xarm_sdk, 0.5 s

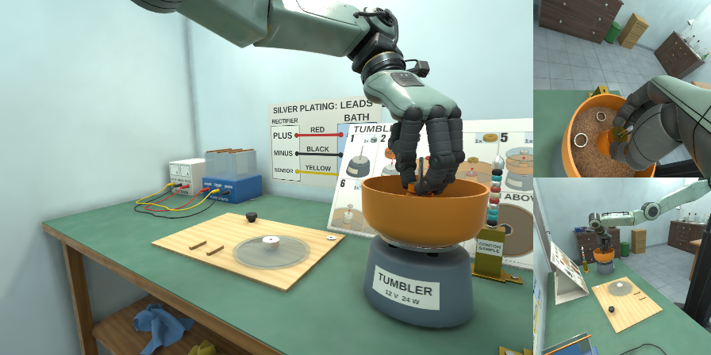R 752 -147 186, 1 -1 -100, -48 -88 0, 22, tips 18 35 148, 30 76 149, 8 76 149, -14 51 67. Camera 334 -336 272, 59 79 -18, 79 -61 -4
arm.set_servo_cartesian([752.2, -146.7, 185.9, 179.8, -0.5, -28.8])
arm.set_gripper_position(160)
arm.move_thumb(18.1, 34.9, 147.8)
arm.move_index(30.4, 75.7, 149.4)
arm.move_middle(8.0, 75.7, 149.1)
arm.move_ring(-13.6, 51.3, 67.4)

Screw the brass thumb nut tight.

arm.set_servo_cartesian([752.3, -147.1, 186.6, 180.0, -0.3, -22.5])
arm.set_gripper_position(180)
arm.move_thumb(18.1, 33.9, 147.8)
arm.move_index(30.4, 76.7, 149.4)
arm.move_middle(8.0, 77.0, 149.1)
arm.move_ring(-13.6, 51.4, 67.3)
